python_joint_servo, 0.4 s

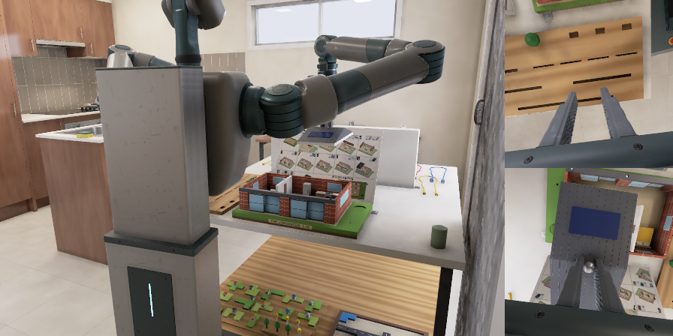R joints 113 52 -92 115 -71 99 72, 514 -277 300, 0 -2 -100, 14 99 -2, 17. L joints 116 38 -115 122 -77 72 -18, 499 169 178, 0 0 -100, -99 11 0, 39. Torso joints 686. Base. Camera -807 -486 478, 91 34 -25, 34 -94 -2
right.servo_j([1.970, 0.907, -1.601, 2.006, -1.236, 1.736, 1.259])
right.gripper.move(0.017)
left.servo_j([2.033, 0.658, -2.013, 2.137, -1.336, 1.264, -0.319])
left.gripper.move(0.039)
torso.move(0.686)
base.move(0.000, 0.000, 0.000)

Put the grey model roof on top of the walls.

right.servo_j([1.910, 0.701, -1.612, 2.130, -1.251, 1.587, 1.554])
right.gripper.move(0.007)
